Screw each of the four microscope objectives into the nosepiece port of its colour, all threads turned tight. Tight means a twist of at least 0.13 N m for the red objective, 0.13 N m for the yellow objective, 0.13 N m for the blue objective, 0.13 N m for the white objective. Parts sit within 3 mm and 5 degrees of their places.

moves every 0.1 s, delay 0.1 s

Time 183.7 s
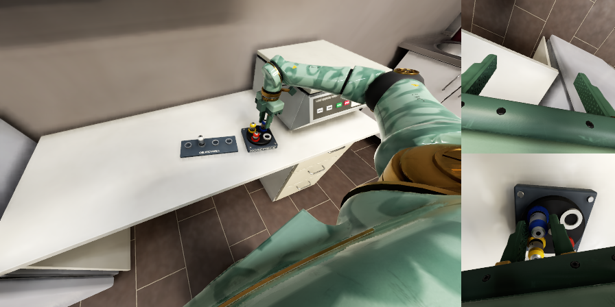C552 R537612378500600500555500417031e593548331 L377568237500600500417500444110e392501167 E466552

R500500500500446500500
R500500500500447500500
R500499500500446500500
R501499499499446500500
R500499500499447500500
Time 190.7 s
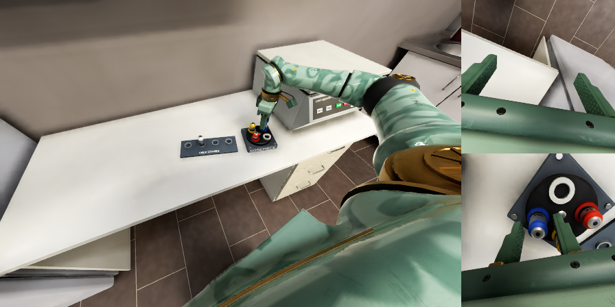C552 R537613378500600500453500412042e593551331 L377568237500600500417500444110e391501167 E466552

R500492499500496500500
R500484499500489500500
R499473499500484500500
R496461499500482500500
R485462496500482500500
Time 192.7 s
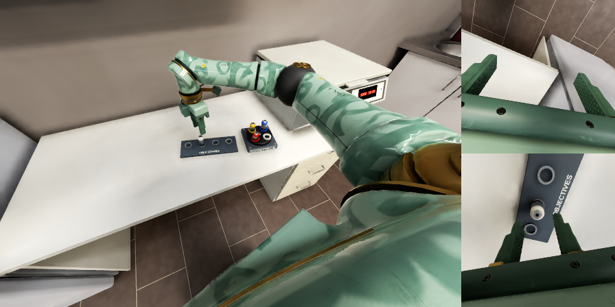C552 R471605360501600500562499421042e541549340 L377568237500600500417500444110e392501167 E466552

R500505500
R501501500500500500500
R501500500
hold
hold
R500514499
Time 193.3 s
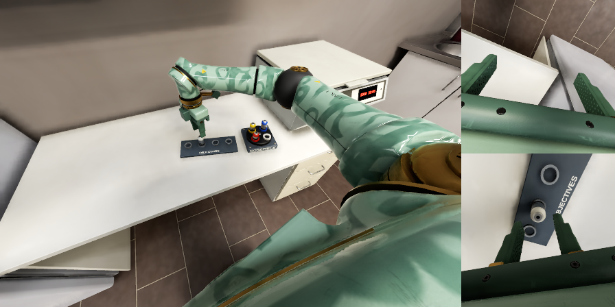C552 R471607361500600500564500423042e540551340 L377568237500600500417500444110e392501167 E466552

R500527499
R501527500
R501519500
R501509500
R500503500
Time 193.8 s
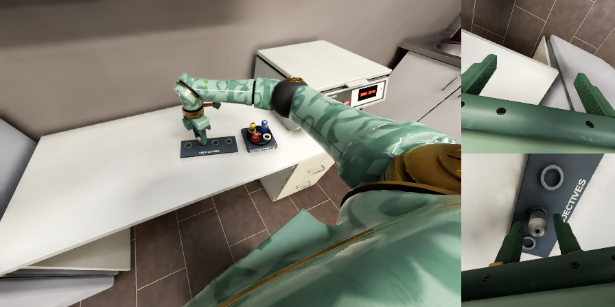C552 R471618360500600500564500423042e540556339 L377568237500600500417500444110e392501167 E466552

hold
hold
R501499499500500500477
hold
hold
R500499500
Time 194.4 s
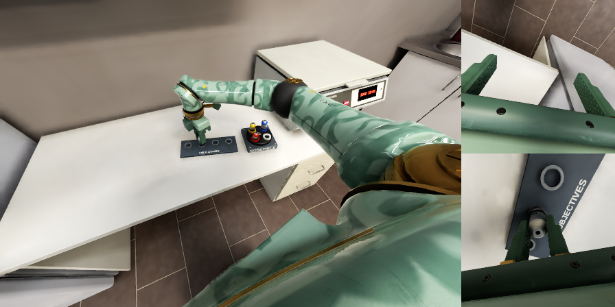C552 R471619360500600500564500423023e540557339 L377568237500600500417500444110e392501167 E466552

R500499500500500500495
R500498500
R500496500500499500500
R500492500500492500500
R502486499500485500500
R506477499500482500500
R512470501499482500500
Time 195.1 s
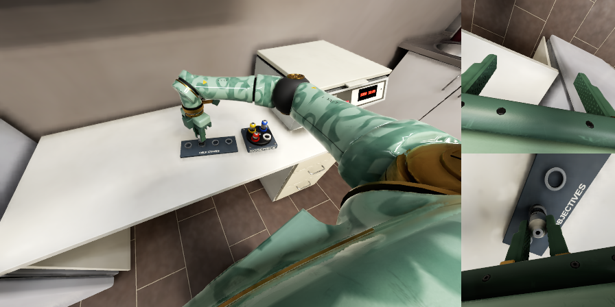C552 R471614360500600500575500434023e540554339 L377568237500600500417500444110e392501167 E466552

R523470501499482500500
R533472502499482500500
R540478502499482500500
R544485502499482500500
R545491502500481499500
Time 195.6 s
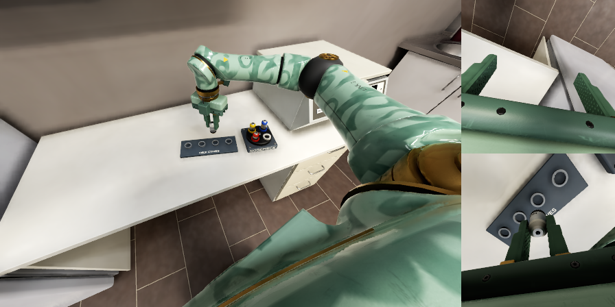C552 R486601362499600500593501462023e554545342 L377568237500600500417500444110e391501167 E466552

R547493503500481499500
R547496503499482500500
R547498503499482500500
R547499503500481499500
R547499503500481499500
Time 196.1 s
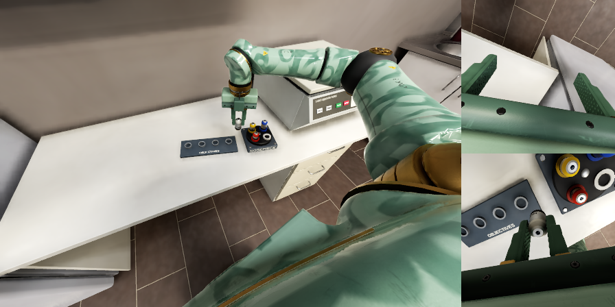C552 R511598363500600500600500496023e577541339 L377568237500600500417500444110e391502167 E466552

R546500502499482500500
R545501502499482500500
R542506502500481500500
R536511502500482500500
R524516501500482500500
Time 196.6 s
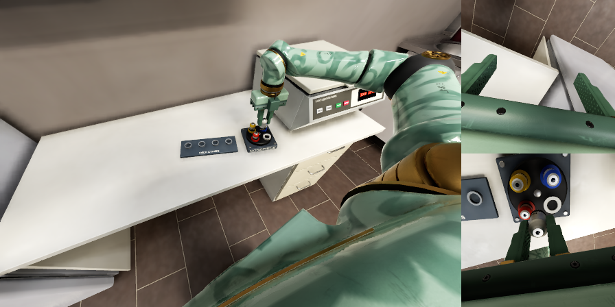C552 R535600365499600500595501531023e596540330 L377568237500600500417500444110e391502167 E466552

R512518501500483500500
R505514500500489499500
R502507500
R500502500
hold
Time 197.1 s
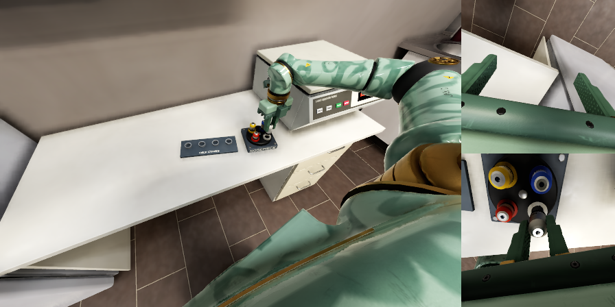C552 R540607365500600500587500548023e601541327 L377568237500600500417500444110e392501167 E466552

hold
hold
R500504499
R500508499
R500508499
R500505499
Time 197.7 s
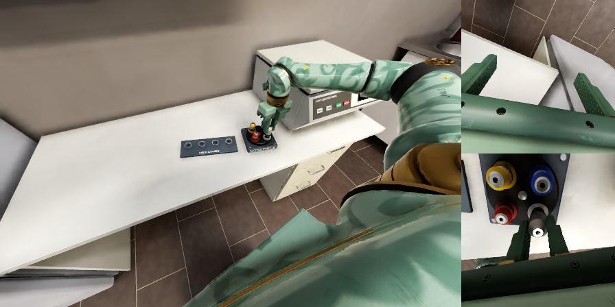C552 R540609365500600500588500548023e600542327 L377568237500600500417500444110e391501167 E466552

R501504499
R501504500
R500503500
hold
hold
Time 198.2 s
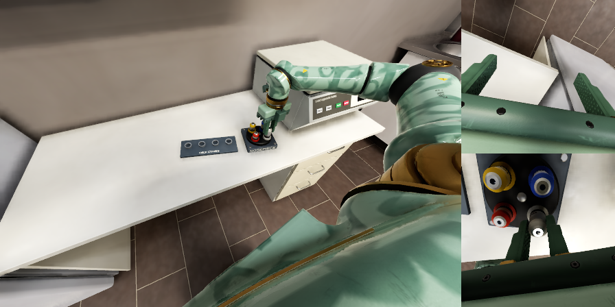C552 R540611365500600500588500548023e600543328 L377568237500600500417500444110e391501167 E466552

R500501500500507501500
R500501499500517501500
R500501499500532500500
R500501499500544500500
R500501500501550500500e500499500
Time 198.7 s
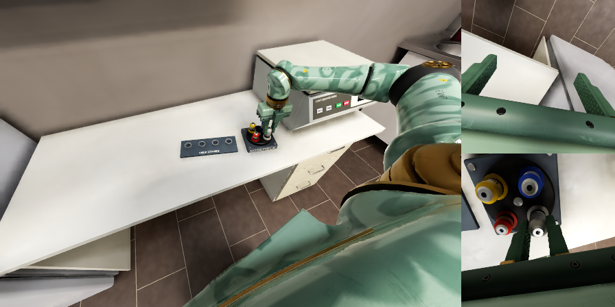C552 R540611365500600500599500517023e600543327 L377568237500600500417500444110e391501167 E466552

R500501500501552500500
R500501500501551500500
R500501500500551500500
R500501500500551500500
R500501500500551500500
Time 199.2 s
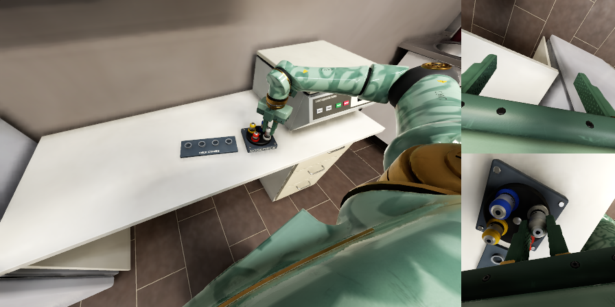C552 R539611365499600500571500430023e600544327 L377568237500600500417500444110e391502167 E466552

R500501500500551500500
R500501500500552500500
R500501500500551500500
R500501500501551500500
R500501500501551500500e499500501
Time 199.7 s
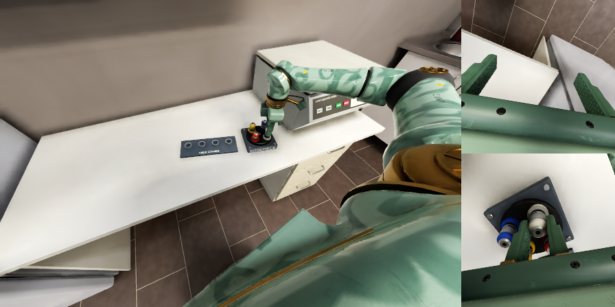C552 R539611366499600500486500401023e600546327 L377568237500600500417500444110e391502167 E466552

R500501500500548500500
R500500500500531500500
hold
hold
hold
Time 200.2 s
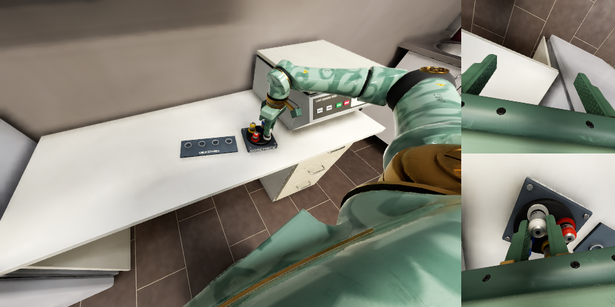C552 R539611365499600500436500423023e600545327 L377568237500600500417500444110e392501167 E466552

R500501499500493500510
R501501499500483500508
R501500499500467500500
R501499500500453500500
R500499500500447500500
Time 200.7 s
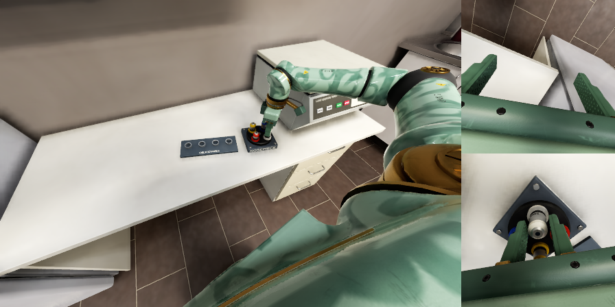C552 R540611365499600500467500406031e601545327 L377568237500600500417500444110e392501167 E466552

R500499500500446500500
R500499500500445500500
R500500500500445500500e499495501
R500500499500446500500
R500499500500446500500
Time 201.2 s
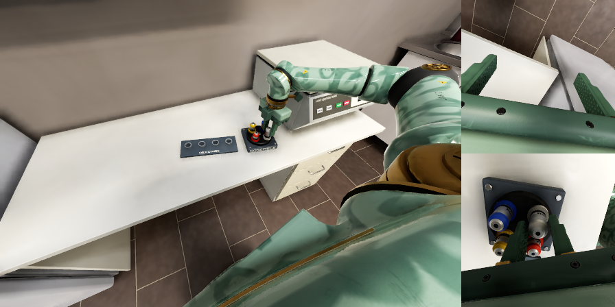C552 R540611365499600500561500421031e600544327 L377568237500600500417500444110e392501167 E466552

R501500500500445500500
R500500500500446500500
R500499499500446500500
R500499499500446500500
R501500500500446500500
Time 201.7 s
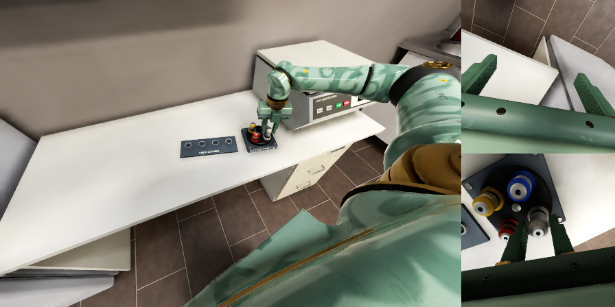C552 R540611365499600500600501509031e600543327 L377568237500600500417500444110e392501167 E466552

R501500500499446500500
R500499500499447499500e498495502
R500499499500446500500
R500499499500446500500
R501500500500446500500
